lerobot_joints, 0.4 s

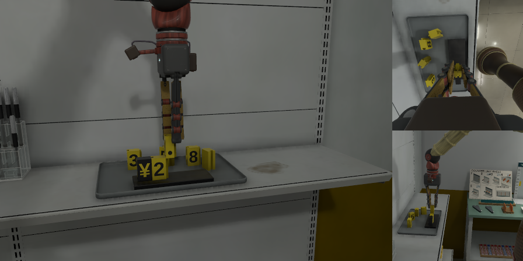R joints 23 33 24 74 0 48 62, 651 -266 115, -1 0 -100, -100 -10 1, 20. Torso joints 435. Base. Camera 3 -209 255, 97 -15 -21, -16 -99 -1
{"j1.pos": 23.2, "j2.pos": 33.1, "j3.pos": 24.1, "j4.pos": 74.3, "j5.pos": -0.5, "j6.pos": 48.5, "j7.pos": 61.6, "grip.pos": 15, "t1.pos": 434.8, "forward.pos": 0.0, "left.pos": 0.0, "turn_left.pos": 0.0}

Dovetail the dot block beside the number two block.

{"j1.pos": 23.2, "j2.pos": 33.8, "j3.pos": 24.5, "j4.pos": 74.2, "j5.pos": -0.5, "j6.pos": 47.6, "j7.pos": 61.5, "grip.pos": 13, "t1.pos": 434.8, "forward.pos": 0.3, "left.pos": -0.2, "turn_left.pos": 0.0}
